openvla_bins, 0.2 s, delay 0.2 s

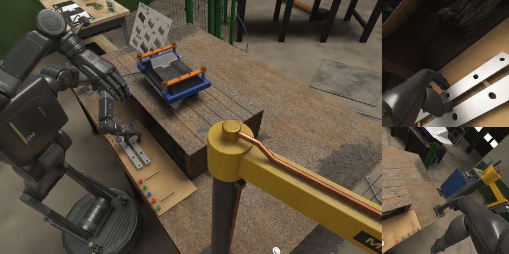R -247 -112 747, 5 69 72, 94 21 -26, 96, tips 15 -12 123, 21 106 124, 4 106 125, -13 107 122, -28 104 102. L -332 91 1416, 5 68 73, -80 46 -38, 37, tips 15 -21 124, 24 -73 126, 7 -74 125, -10 -40 66, -22 -39 59. Base. Camera 1090, -5 -69 -73

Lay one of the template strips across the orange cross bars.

128 128 128 128 128 128 255 128 128 128 128 128 128 128 128 128 128 128 128 128 128 128 128 128 128 128 128 128 74 129 123 128 128 134 128 128 132 128 128 128 128 128 128 128 128 128 128
